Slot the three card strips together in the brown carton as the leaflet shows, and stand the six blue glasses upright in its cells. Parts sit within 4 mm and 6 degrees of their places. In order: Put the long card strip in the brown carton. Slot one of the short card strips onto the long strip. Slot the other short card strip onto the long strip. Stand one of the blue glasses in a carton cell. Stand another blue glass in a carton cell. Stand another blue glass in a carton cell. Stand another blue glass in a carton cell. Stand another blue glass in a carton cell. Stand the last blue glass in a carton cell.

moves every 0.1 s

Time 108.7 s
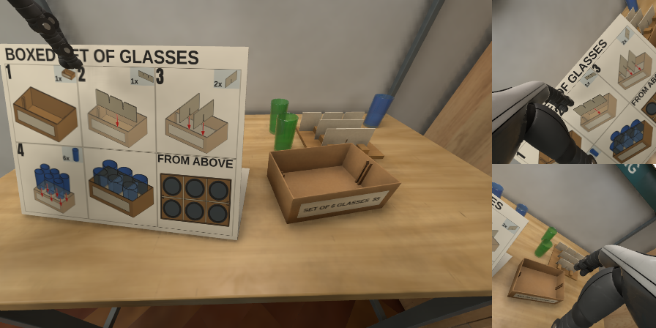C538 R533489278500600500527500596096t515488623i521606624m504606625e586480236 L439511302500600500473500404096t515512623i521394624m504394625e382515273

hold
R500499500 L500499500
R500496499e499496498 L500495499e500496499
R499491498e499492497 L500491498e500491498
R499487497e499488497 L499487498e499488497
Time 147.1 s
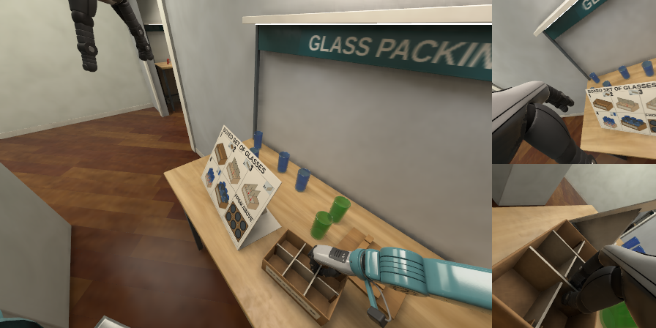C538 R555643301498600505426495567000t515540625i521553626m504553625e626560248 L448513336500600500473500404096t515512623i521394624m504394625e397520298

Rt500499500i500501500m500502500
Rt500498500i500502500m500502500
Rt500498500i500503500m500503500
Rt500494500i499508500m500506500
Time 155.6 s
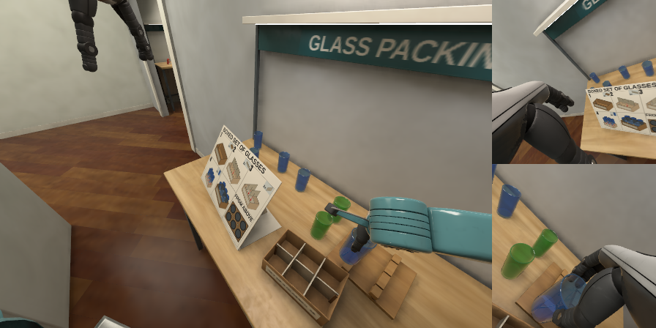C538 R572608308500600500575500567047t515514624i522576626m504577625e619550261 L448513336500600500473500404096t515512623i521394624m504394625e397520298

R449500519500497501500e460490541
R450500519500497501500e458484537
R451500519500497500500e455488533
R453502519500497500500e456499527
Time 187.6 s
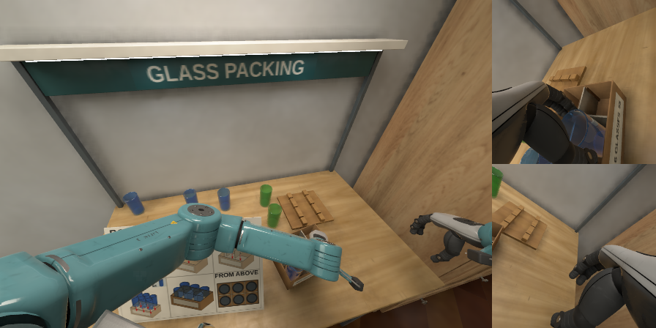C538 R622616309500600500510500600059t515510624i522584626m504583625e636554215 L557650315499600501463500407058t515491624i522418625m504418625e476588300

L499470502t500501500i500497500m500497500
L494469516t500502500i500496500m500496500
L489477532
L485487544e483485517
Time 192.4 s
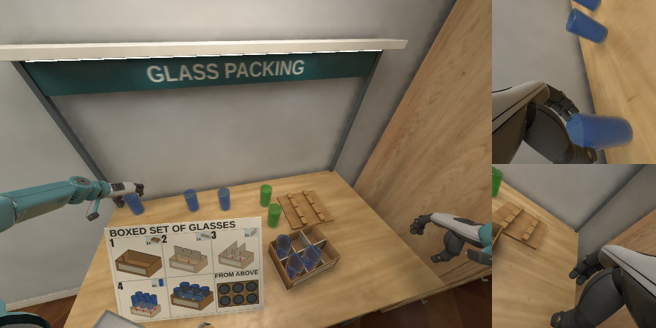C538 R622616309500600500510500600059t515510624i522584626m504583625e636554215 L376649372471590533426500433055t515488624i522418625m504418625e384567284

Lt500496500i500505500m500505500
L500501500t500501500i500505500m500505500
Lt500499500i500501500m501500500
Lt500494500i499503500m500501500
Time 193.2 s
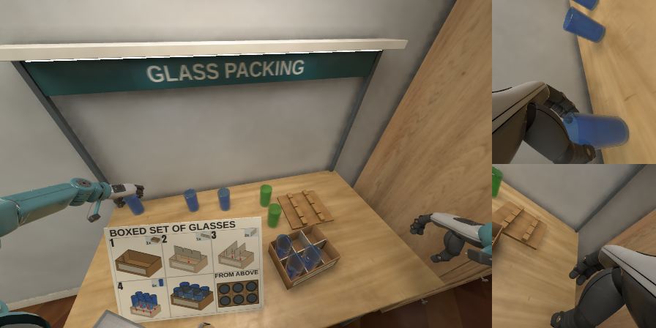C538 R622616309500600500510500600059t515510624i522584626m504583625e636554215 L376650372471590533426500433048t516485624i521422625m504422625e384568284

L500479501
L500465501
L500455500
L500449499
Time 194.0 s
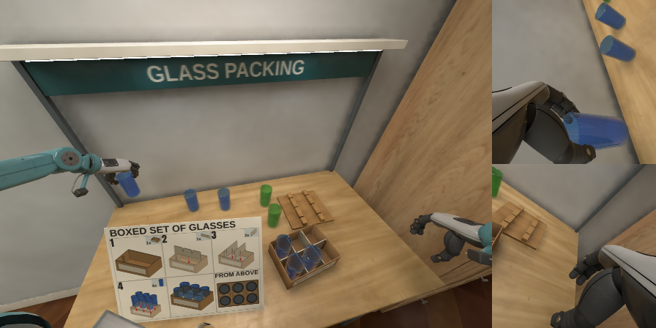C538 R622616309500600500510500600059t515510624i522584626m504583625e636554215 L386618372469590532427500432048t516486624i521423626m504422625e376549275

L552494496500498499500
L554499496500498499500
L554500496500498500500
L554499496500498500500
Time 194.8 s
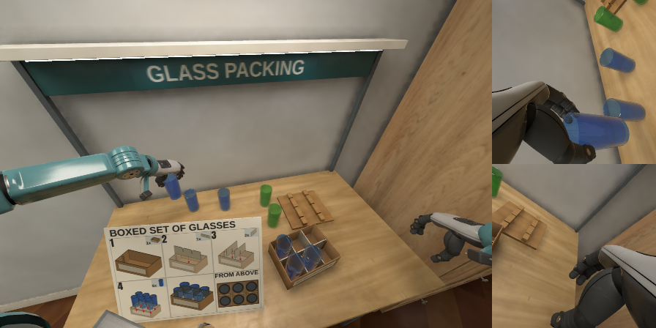C538 R622616309500600500510500600059t515510624i522584626m504583625e636554215 L432618368468590530431500428048t516486624i521423626m504422625e381556284

L553499493500498500500
L554499491500498500500
L553500490500498500500t499486498
L553500489500498500500
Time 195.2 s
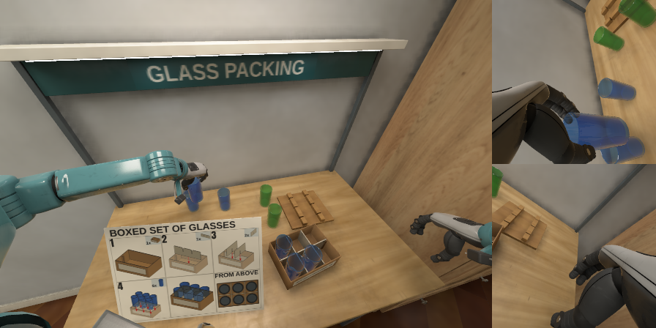C538 R622616309500600500510500600059t515510624i522584626m504583625e636554215 L455618364467590529433500425048t515486624i521423626m504422625e391564295

L553500488500498500500
L553500487500498500500
L552500486500498500500
L551500484500498500500e541514520
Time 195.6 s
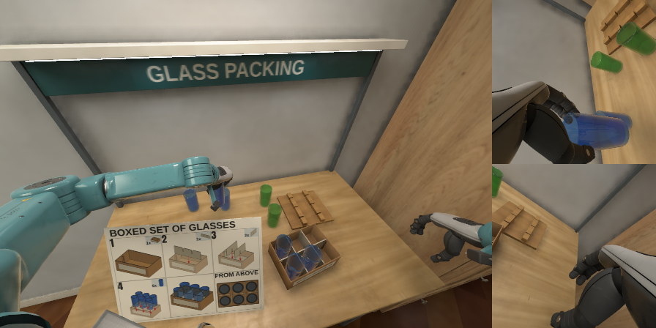C538 R622616309500600500510500600059t515510624i522584626m504583625e636554215 L478618359466590528436500423048t514486624i521423626m504422625e406572305

L551500483500498500500e544511518
L551499483500498500500
L551499481500498500500
L550500480500498500500
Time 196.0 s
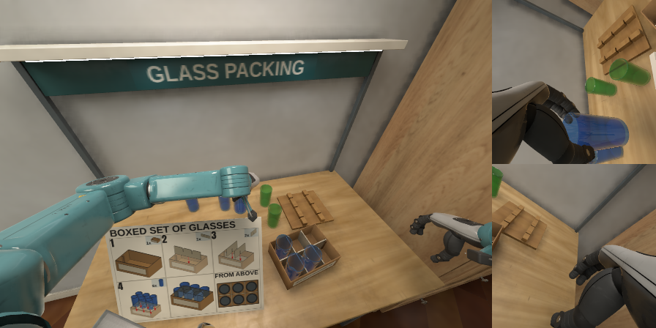C538 R622617309500600500510500600059t515510624i522584626m504583625e636554215 L500618351465590527439500421048t514486624i521423626m504422625e426578311

L549500479500498500500t502486499
L549500479e550505503
L549499479500498500500e551502500
L549499478e552502495
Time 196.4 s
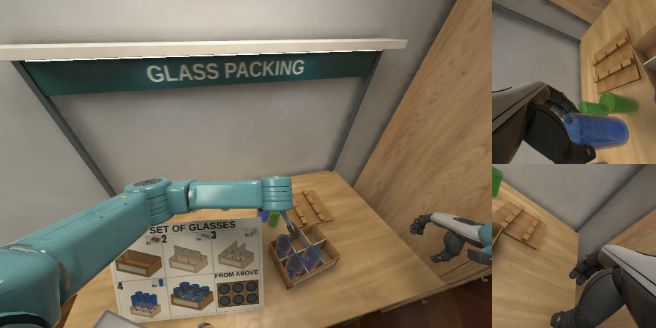C538 R622616309500600500510500600059t515510624i522584626m504583625e636554215 L522618342464590526441499419048t515486625i521423626m504423625e449580313

L550500478500498499500e551501491
L549500478e551499488
L548501478501499500500e549492488
L545508480501499500500e545484490
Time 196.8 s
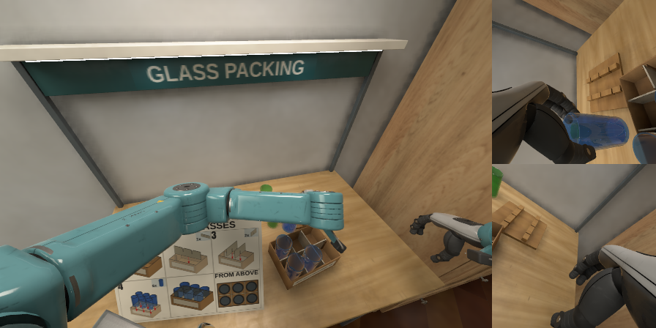C538 R622617309500600500510500600059t515510624i522584626m504583625e636554215 L543619333463590525443500418048t515486625i521423626m504423625e471579309

L538517483500499500500e538487488
L522523490500499499500e522499488
L507525497
L499517500
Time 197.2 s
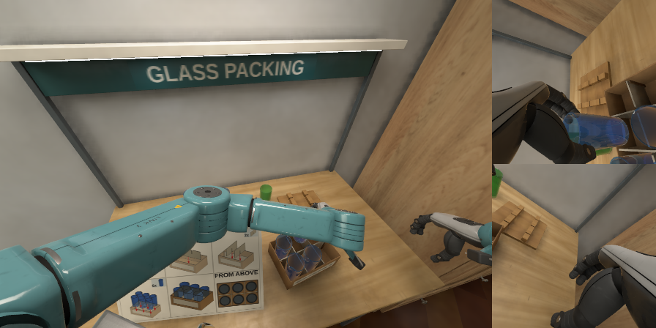C538 R622616309500600500510500600059t515510624i522584626m504583625e636554215 L551628330463590525444500417048t516486625i521423626m504423625e482577304

L499506500
hold
hold
L500506500499500500500
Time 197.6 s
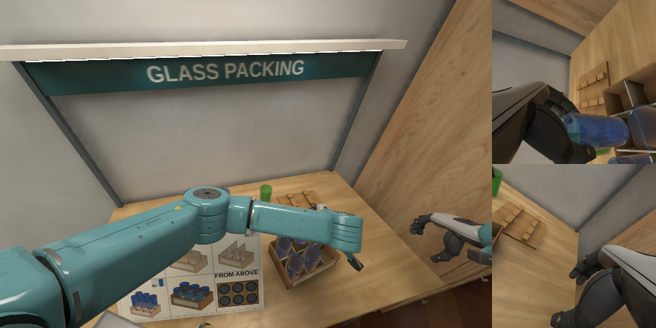C538 R622617309500600500510500600059t515510624i522584626m504583625e636554215 L551629330464590525444500417048t516486625i521423626m504423625e481578304

L500514501498500500500
L500521500
L500525500t500486498
L500527500
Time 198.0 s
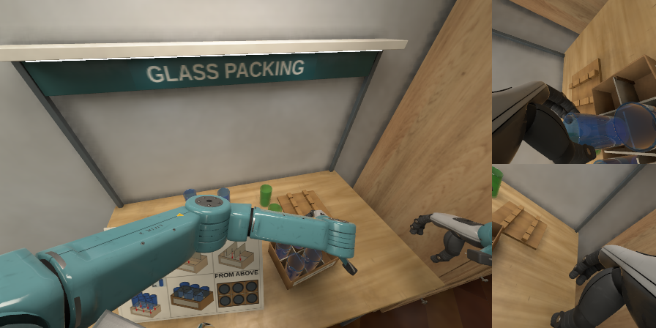C538 R622617309500600500510500600059t515510624i522584626m504583625e636554215 L551639330464590523444499417048t515486625i521423626m504423625e482582301

L500527500
L500524500500500499500
L500520499t500489498i500506499m500504499
L500513500t500496500i500502500m500501500
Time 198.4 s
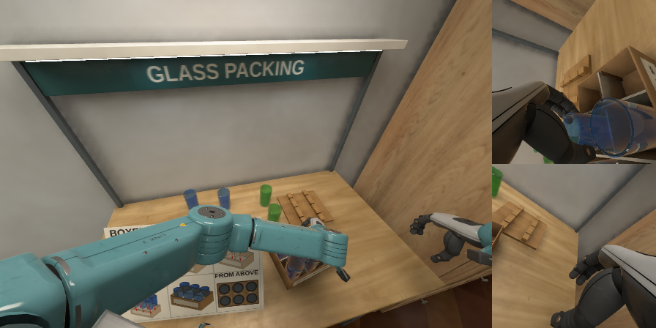C538 R622616309500600500510500600059t515510624i522584626m504583625e636554215 L551649330464590523444499417048t515486625i522423626m504423625e483586297

L500508500t500501500i500499500m500499500
L500504500t500501500i500499500m500499500
Lt500502500i500498500m500498500
Lt500502500i500497500m500497500
Lt500504500i500495500m500495500
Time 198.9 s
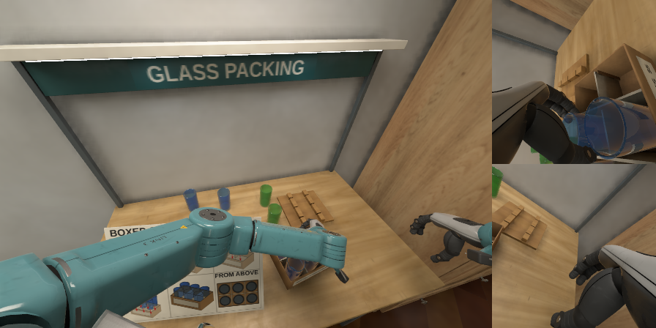C538 R622616309500600500510500600059t515510624i522584626m504583625e636554215 L551650330464590523444499417053t515489625i522421626m504420625e483587297

Lt500502500
L500497500t500501500
L500483500t500499500e498491509
L498470502t500502500i500497500m500497500
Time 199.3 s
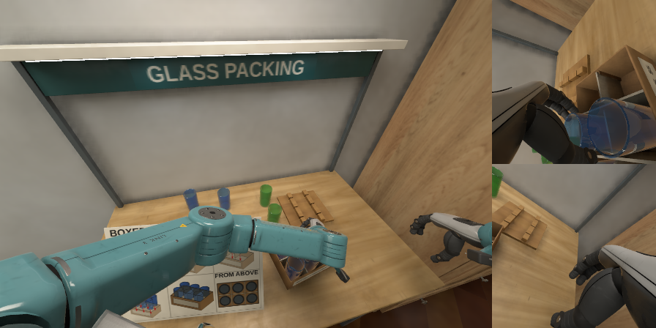C538 R622616309500600500510500600059t515510624i522584626m504583625e636554215 L551647330464591523444499417059t515491625i522417626m504416625e483585298

L489469513499500499500i500496500
L479476526498501498500
L470487536498501497500
L466495540497501496500
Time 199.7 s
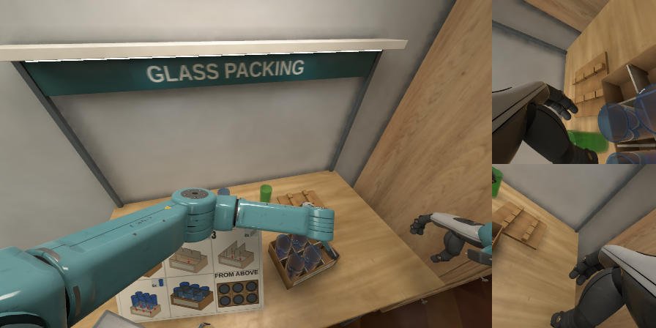C538 R622616309500600500510500600059t515510624i522584626m504583625e636554215 L543637339467592522443499418064t515492625i522413626m504414625e472581307

L465499542497501496500
L465499542497501496500e463492515
L464500541497502496500
L462500540497502496500
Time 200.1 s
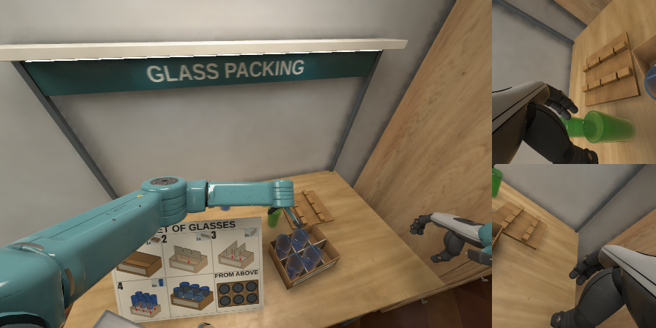C538 R622616309500600500510500600059t515510624i522584626m504583625e636554215 L528636357474595518441499419064t515493625i522413626m504414625e455579313

L460500538497501495500
L458499535497501495500
L455500530496502495500e462492502
L452500527496502495500e461491500
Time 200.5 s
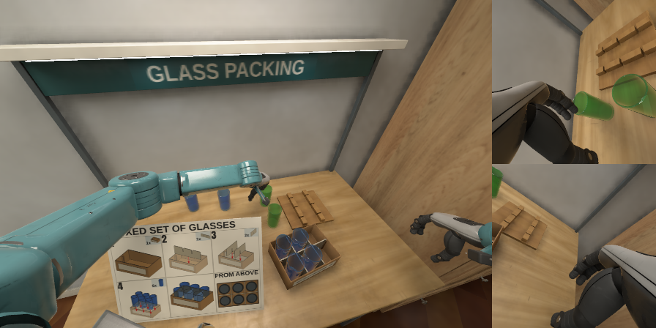C538 R622616309500600500510500600059t515510624i522584626m504583625e636554215 L509637371481597514439499421064t515493625i522413626m504414625e439576315

L449500522497501495500e461492498
L448500517497501496500
L447500512496502496500
L446500508496502495500
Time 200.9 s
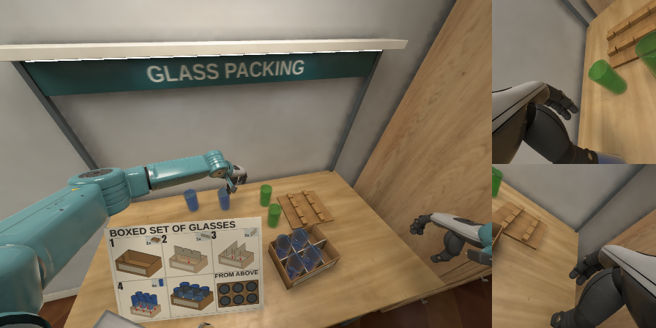C538 R622616309500600500510500600059t515510624i522584626m504583625e636554215 L487637379488599509437499422064t515493625i522413626m504414625e422573312

L445500504497501495500
L445500501497501496500
L445500499496501496500
L446500499496501496500
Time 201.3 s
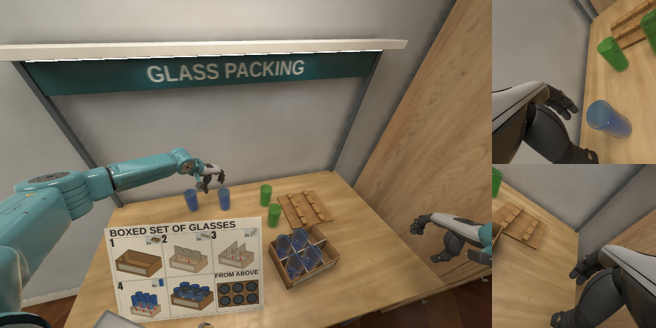C538 R622616309500600500510500600059t515510624i522584626m504583625e636554215 L464636379495600505436500423064t515493625i522413626m504414625e406570306

L446501498497502497500
L449502498497502497500e479492486
L460508499
L473513499499500498500
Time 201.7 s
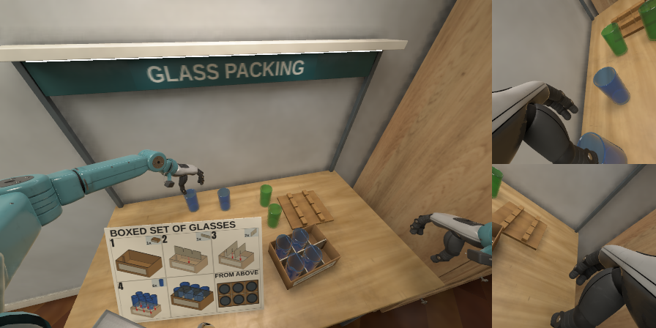C538 R622617309500600500510500600059t515510624i522584626m504583625e637554215 L443638378499600501434500425064t515493625i522413626m504414625e397567300

L487511499499500499500
L496504500
hold
hold
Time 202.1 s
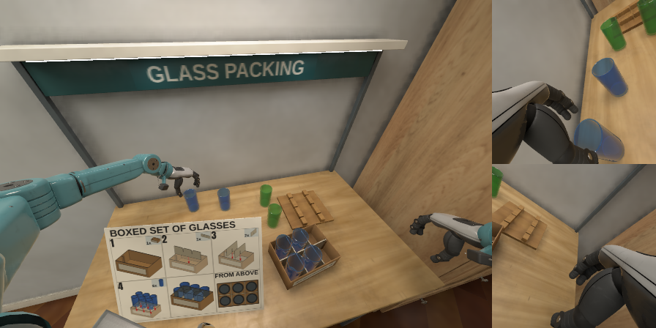C538 R622617309500600500510500600059t515510624i522584626m504583625e636554215 L439641378500600500434500425064t515493625i522413626m504414625e397569299

L500508500
L500516500t500498500i499502500m500503500
L500520500t500496500i499504500m500505500
L501518500
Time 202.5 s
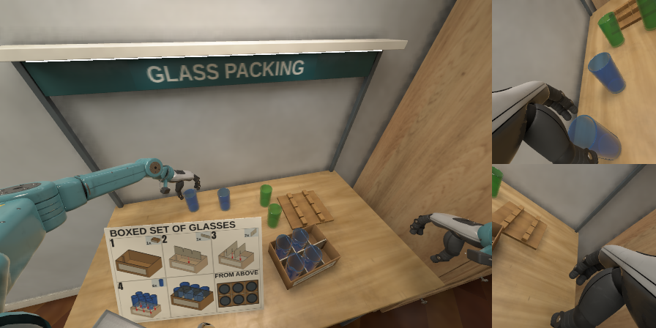C538 R622617309500600500510500600059t515510624i522584626m504583625e636554215 L439646378500600500434500425061t515491625i521415626m504416625e399571299

L500514500t500496500i500504500m500505500
L500509500t500496500i500504500m500505500
L500505500i500505500m500505500
Lt500496500i500505500m500505500
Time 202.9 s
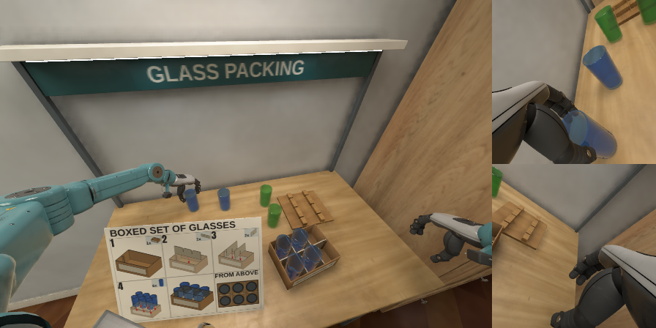C538 R622617309500600500510500600059t515510624i522584626m504583625e636554215 L440651378500600500434500425053t515488625i521419626m504421625e401574300

Lt500501500i500505500m501500500
Li500505500
Lt500497499i500502499m500502499
Lt501490499i500504499m500504499
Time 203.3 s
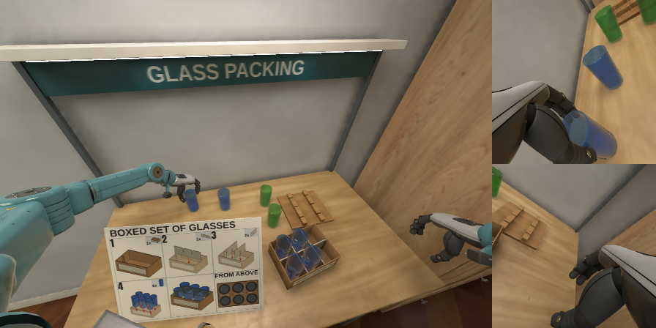C538 R622617309500600500510500600059t515510624i522584626m504583625e636554215 L440651378500600500434500425051t515489625i521423626m504422625e401574300

L500499500t501485498i500506499m500505499
L500490500i500508499m500505499
L500479500t501486498i500509499m500506499
L500466500
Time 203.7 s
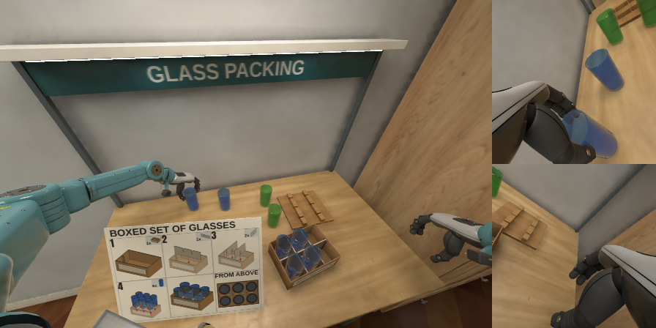C538 R622617309500600500510500600059t515510624i522584626m504583625e636554215 L439647378500600500434500425048t515486624i521423625m504423625e399572299

L500456501
L500450500t500486499e486475498
L503449499500499500500
L516457493499498500500
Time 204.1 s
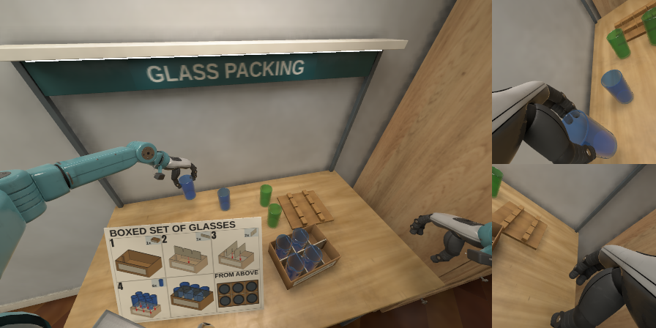C538 R622616309500600500510500600059t515510624i522584626m504583625e636554215 L440626378500600501435500424048t515486624i521423625m504423625e393562298

L530468487499498500500
L541482482500498500500
L547493480500497500500
L549499479
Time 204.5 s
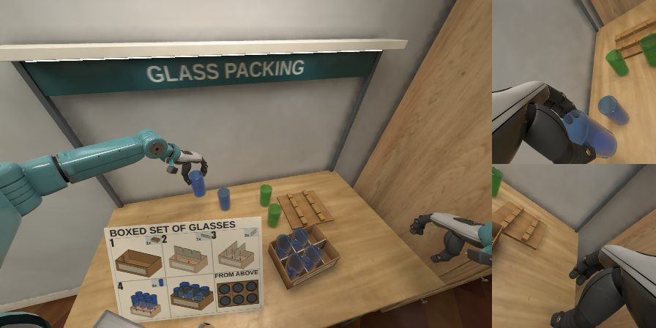C538 R622616309500600500510500600059t515510624i522584626m504583625e636554215 L456617371499600500438500422048t515486625i521423625m504423625e393560299

L549500478500498499500
L549501478500497499500
L549500478e521506515
L549499478500498500500
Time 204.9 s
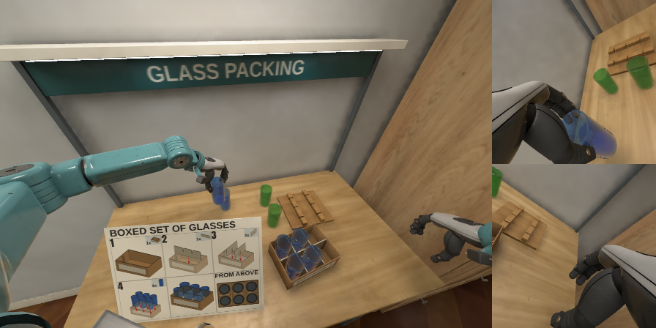C538 R622616309500600500510500600059t515510624i522584626m504583625e636554215 L477618362500600500440500420048t515486625i521423625m504423625e401563304

L549499479500497500500
L549500479499497500500
L549500478500497500500
L549500478500498499500
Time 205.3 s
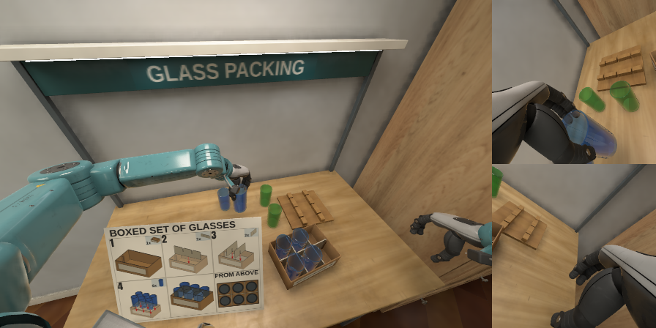C538 R622616309500600500510500600059t515510624i522584626m504583625e636554215 L496617354500600500443500418048t515486625i521423625m504423625e415568311

L548500478500498499500e540508512
L548500479500497500500e544506511
L548499479500497500500
L549499478500498500500
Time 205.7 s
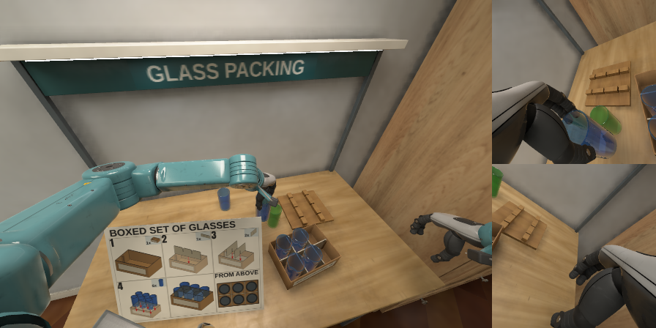C538 R622616309500600500510500600059t515510624i522584626m504583625e636554215 L520617344500600500447500415048t515486625i521423625m504423625e433571316

L549500478500498500500
L548500478500497500500
L548499478e550500496
L549499478501498500500e550498492
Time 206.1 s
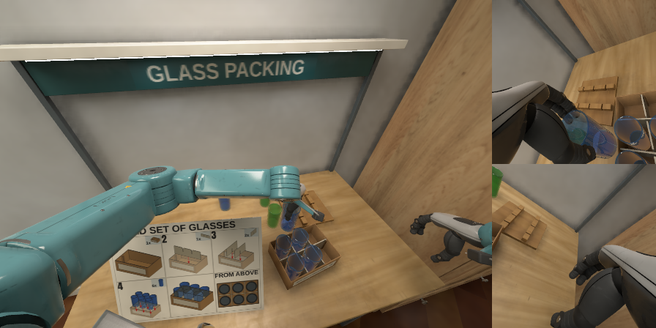C538 R622616309500600500510500600059t515510624i522584626m504583625e636554215 L541617335500600499450499413048t515486625i521423625m504423625e455573315

L549499479501498500500e551498488
L548500478500498500500e550497485
L547501478500498499500e547489485
L544508481500498499500e544490481
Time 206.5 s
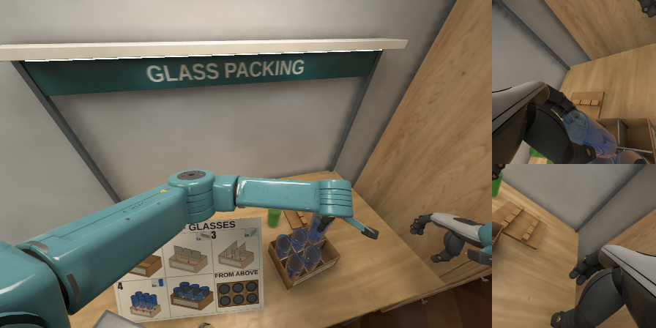C538 R622616309500600500510500600059t515510624i522584626m504583625e636554215 L562618325500600500453500412048t515486625i521423625m504423625e477571310

L537517484500498499500e538499477
L521524490
L506526496501499500500
L499517501
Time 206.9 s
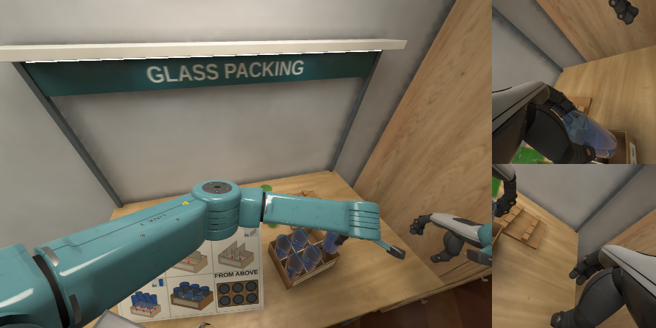C538 R622617309500600500510500600059t515510624i522584626m504583625e636554215 L572627321499600500456500410048t515486625i521423625m504423625e488573302

L500506500500500499500
L500500500
hold
L500501500
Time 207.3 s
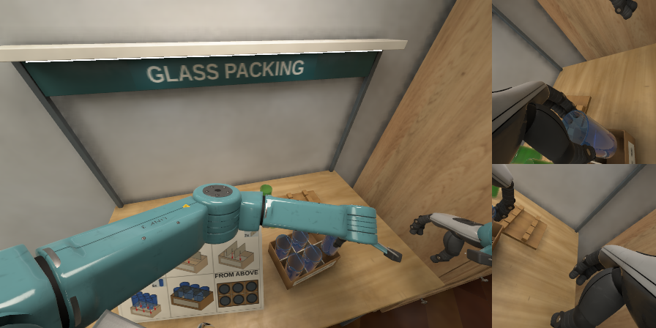C538 R622617309500600500510500600059t515510624i522584626m504583625e636554215 L572629321500600500456500410048t515486625i521423625m504423625e487574302

L500507500
L500513500500500501500
L500520500
L500525500
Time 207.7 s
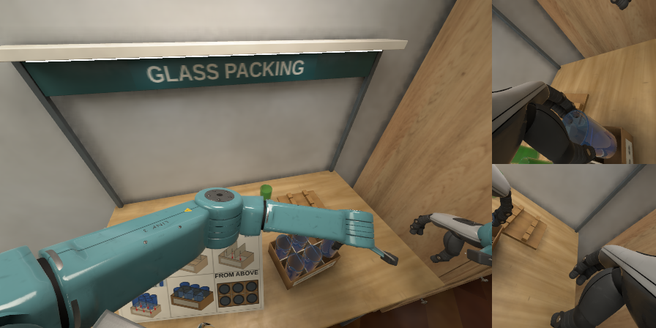C538 R622617309500600500510500600059t515510624i522584626m504583625e636554215 L572633321500600500456500410048t515486625i521423625m504423625e488576300

L499528500
L499527500
L500523500
L500519499t500489499i499506499m501505499
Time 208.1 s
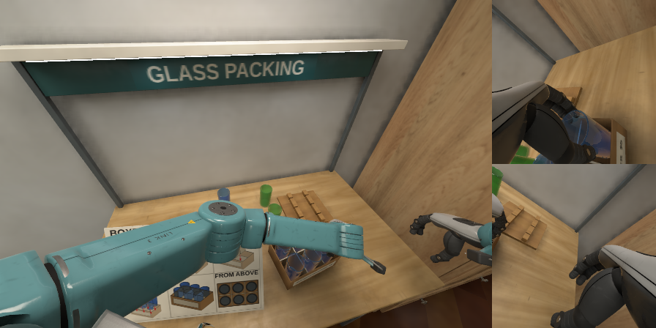C538 R622617309500600500510500600059t515510624i522584626m504583625e636554215 L572645321499600500456500410048t515486625i521423625m504423625e490581296

L500514500t500496500i500502500m500502500
L500509500t500501500i500499500m500499500
Lt500501500e501498501
L500501500t500502500i500498500m500498500
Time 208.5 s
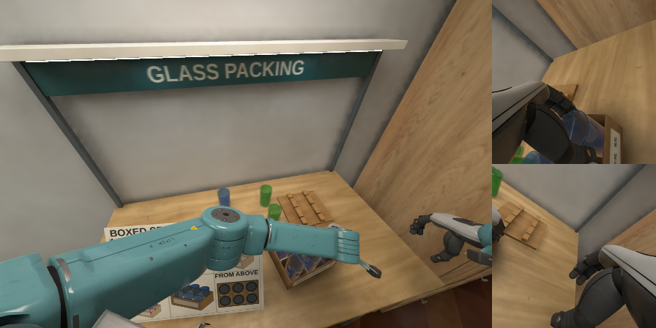C538 R622617309500600500510500600059t515510624i522584626m504583625e636554215 L572650321500600500456500410051t515488625i521422625m504422625e490582294

Lt500502500i500498500m500497500
Lt500504500i500496500m500496500
Lt500503500i500496500m500495500
L500497500t500501500m500497500
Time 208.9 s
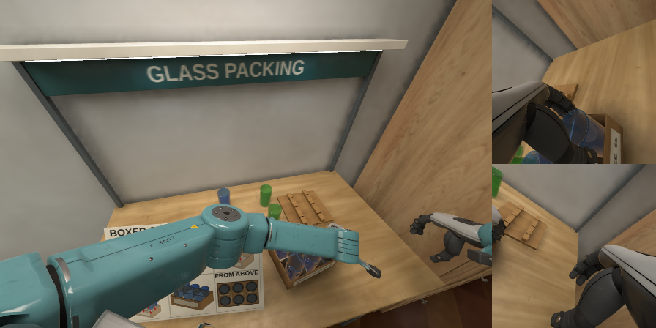C538 R622616309500600500510500600059t515510624i522584626m504583625e636554215 L572650321500600500456500410058t515491625i521418625m504418625e491582294

L500484500
L499469501t500502500i500496500m500496500
L492461505
L483461511500501500500
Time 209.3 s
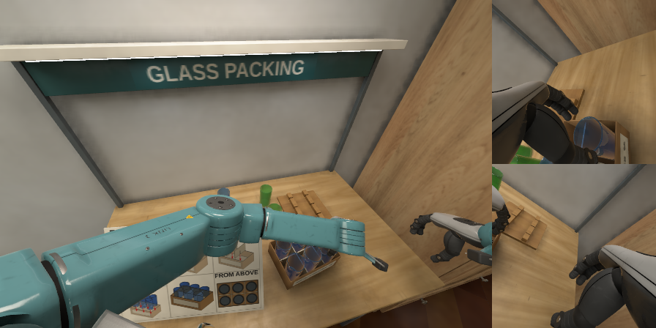C538 R622616309500600500510500600059t515510624i522584626m504583625e636554215 L571638322500600500456500410063t515492625i521415625m504414625e487578300

L470473519e467488529
L459486526499502500500
L453495530
L453499531500501501500
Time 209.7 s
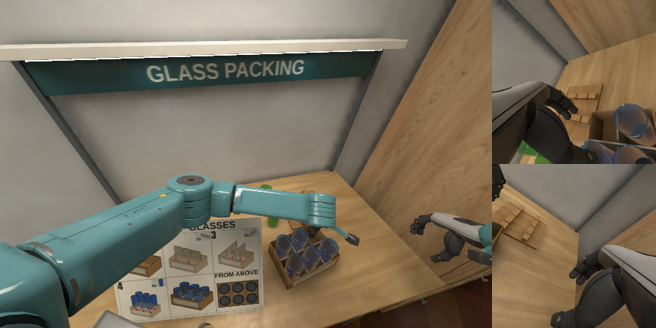C538 R622616309500600500510500600059t515510624i522584626m504583625e636554215 L558630330500600500454500411065t515493625i521414625m504413625e470575311

L453501530500502501500
L453501529e453494512
L453500530500501500500e454492509
L453500530500502500500e456492506
